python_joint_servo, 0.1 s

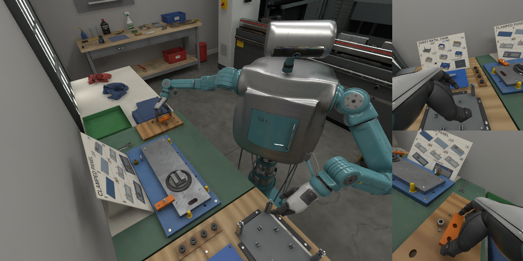R joints -47 37 75 65 99 -75 -46, 69 -691 38, 15 31 -94, 89 -45 -1, 55, tips 15 0 125, 15 95 126, 6 44 66. L joints 37 41 -31 126 53 -75 53, 441 113 173, -10 -49 -87, -98 19 1, 37, tips 15 -11 124, 15 -82 126, 6 -44 74. Torso joints 365. Base. Camera 868 83 828, -64 -42 -65, -50 86 -7
right.servo_j([-0.815, 0.653, 1.307, 1.134, 1.726, -1.302, -0.798])
right.gripper.move(0.055)
right.move_thumb(0.015, 0.000, 0.125)
right.move_index(0.015, 0.095, 0.126)
right.move_middle(0.006, 0.044, 0.066)
left.servo_j([0.643, 0.722, -0.549, 2.200, 0.928, -1.308, 0.928])
left.gripper.move(0.037)
left.move_thumb(0.015, -0.011, 0.124)
left.move_index(0.015, -0.082, 0.126)
left.move_middle(0.006, -0.044, 0.074)
torso.move(0.365)
base.move(0.000, 0.000, 0.000)

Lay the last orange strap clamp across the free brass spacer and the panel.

right.servo_j([-0.869, 0.539, 1.315, 1.459, 1.630, -1.161, -0.445])
right.gripper.move(0.040)
right.move_thumb(0.017, 0.027, 0.124)
right.move_index(0.016, 0.068, 0.126)
right.move_middle(0.006, 0.044, 0.064)
left.servo_j([0.642, 0.723, -0.548, 2.199, 0.930, -1.306, 0.927])
left.move_index(0.016, -0.081, 0.126)
left.move_middle(0.006, -0.044, 0.075)
